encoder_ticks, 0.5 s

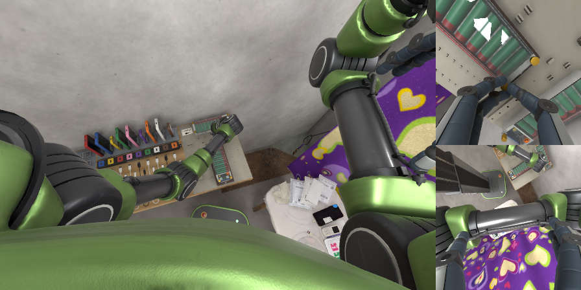R joints -3 76 130 -2 114 2, 272 -207 1622, 0 0 -100, 100 0 0, 126, tips 0 -75 146, 12 74 147, -12 74 147. L joints -26 15 65 -40 -85 -82, 528 81 902, -1 1 -100, 40 92 0, 0, tips 0 7 145, 12 -11 146, -12 -3 145. Torso joints 832. Base. Head 10 66. Camera 95 10 1814, 40 7 -91, 17 -99 0
2012,2917,3524,2022,3345,2065,126,0,-75,146,12,74,147,-12,74,147,1749,2223,2784,1588,1084,1116,0,0,7,145,12,-11,146,-12,-3,145,832,0,0,2048,2159,2797

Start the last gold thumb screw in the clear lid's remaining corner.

2012,2917,3523,2022,3346,2065,126,0,-75,146,12,74,147,-12,74,147,1797,2103,2940,1776,1500,428,1,0,0,142,12,-4,145,-12,-1,144,832,0,0,2048,2157,2796
